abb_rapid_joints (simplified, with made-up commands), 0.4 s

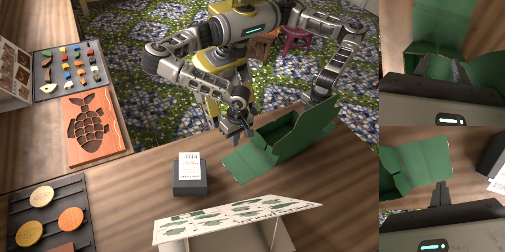R joints 118 59 -124 107 98 -73 41, 444 -287 118, 10 1 -100, 6 -100 -1, 0. L joints 92 22 -97 90 -92 82 -19, 475 62 84, 7 0 -100, 100 6 7, 49. Torso joints 283. Base. Camera 853 -690 867, -57 30 -77, 46 89 0
T_ROB_R: MoveAbsJ [117.8,58.5,-123.6,107.0,97.7,-72.6,40.6], v10, fine, tool0;
T_ROB_R: g_MoveTo 0.0;
T_ROB_L: MoveAbsJ [91.9,22.4,-97.2,89.7,-91.6,82.2,-18.8], v10, fine, tool0;
T_ROB_L: g_MoveTo 49.1;
Set_torso [282.7];
Set_base [0.0,0.0,0.0];

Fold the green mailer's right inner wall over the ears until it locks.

T_ROB_R: MoveAbsJ [104.9,53.4,-121.6,85.9,100.6,-71.3,25.2], v300, fine, tool0;
T_ROB_R: g_MoveTo 5.0;
T_ROB_L: MoveAbsJ [90.6,22.3,-98.1,89.4,-92.0,81.3,-18.9], v30, fine, tool0;
T_ROB_L: g_MoveTo 50.0;
Set_torso [281.8];
